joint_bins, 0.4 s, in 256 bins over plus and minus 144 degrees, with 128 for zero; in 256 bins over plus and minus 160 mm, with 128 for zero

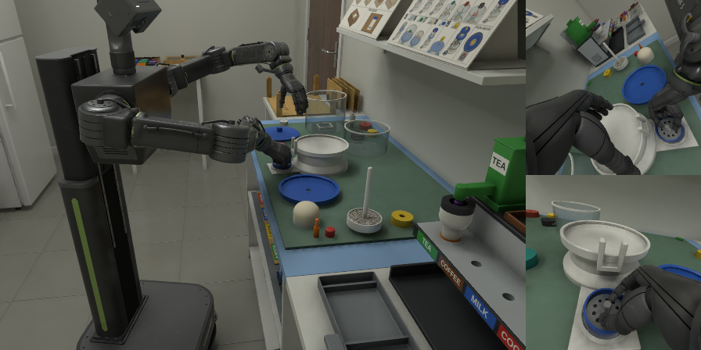R joints 82 -1 -103 93 33 -67 128, 483 198 37, 6 49 -87, 99 -11 1, 11, tips 13 23 104, 13 56 105, 5 37 62, -8 34 55, -18 33 50. L joints 104 70 -91 106 105 -64 -13, 505 259 211, 1 0 -100, -66 75 0, 81, tips 12 11 103, 17 -89 104, 3 -88 105, -10 -86 103, -24 -84 88. Torso joints 640. Base. Camera 561 -1080 603, -10 90 -43, 99 11 -1

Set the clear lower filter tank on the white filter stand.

131 131 129 132 131 128 125 33 128 128 128 128 128 128 128 127 129 128 128 128 128 128 128 128 128 128 128 128 128 128 255 128 128 128 128 128 128 128 128 128 128 128 128 128 126 127 128 128 128 128
